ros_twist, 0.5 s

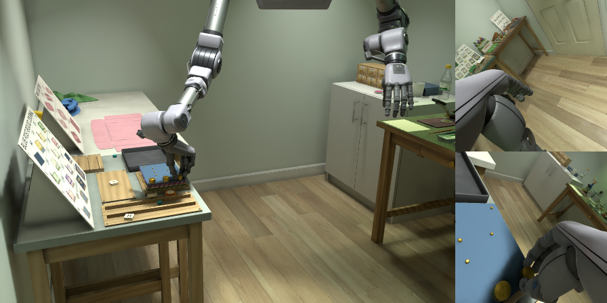R 334 -335 44, 0 0 -100, -89 46 0, 15, tips 15 32 124, 22 63 125, 5 62 124, -11 40 61, -27 38 55. L 217 314 266, 0 0 -100, -100 0 0, 96, tips 15 12 123, 26 -105 124, 5 -106 125, -16 -106 122, -40 -102 103. Base. Camera 1615 54 595, -93 -16 -33, -17 98 0

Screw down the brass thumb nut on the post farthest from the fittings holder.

right_twist: {linear: {x: -0.002, y: 0.002, z: -0.001}, angular: {x: 0.00, y: 0.01, z: -2.12}}
right_gripper: {position: 0.000}
right_thumb: {thumb_x: 0.001, thumb_y: 0.009, thumb_z: -0.003}
right_index: {index_x: 0.000, index_y: -0.006, index_z: -0.003}
right_middle: {middle_x: 0.000, middle_y: -0.006, middle_z: -0.001}
right_ring: {ring_x: 0.000, ring_y: 0.001, ring_z: -0.006}
right_little: {little_x: 0.000, little_y: 0.002, little_z: -0.005}
left_twist: {linear: {x: 0.000, y: 0.000, z: 0.000}, angular: {x: 0.00, y: 0.00, z: 0.00}}
left_gripper: {position: 0.096}
left_thumb: {thumb_x: 0.000, thumb_y: 0.000, thumb_z: 0.000}
left_index: {index_x: 0.000, index_y: 0.000, index_z: 0.000}
left_middle: {middle_x: 0.000, middle_y: 0.000, middle_z: 0.000}
left_ring: {ring_x: 0.000, ring_y: 0.000, ring_z: 0.000}
left_little: {little_x: 0.000, little_y: 0.000, little_z: 0.000}
cmd_vel: {linear: {x: 0.000, y: 0.000}, angular: {z: 0.000}}
